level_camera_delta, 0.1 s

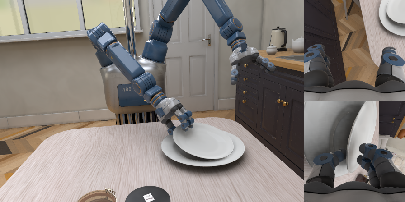R 85 318 730, 58 65 -49, 50 -76 -41, 21, tips 0 -26 116, 15 19 118, -15 17 116. L 371 174 861, 18 79 -59, -95 29 9, 115, tips 0 72 116, 15 -71 117, -15 -71 117. Camera 1139, -2 28 96, 100 7 0

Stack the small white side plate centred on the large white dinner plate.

R493503506506500507522t500488499i500510500m500512501 L500500500500500500499t500500500
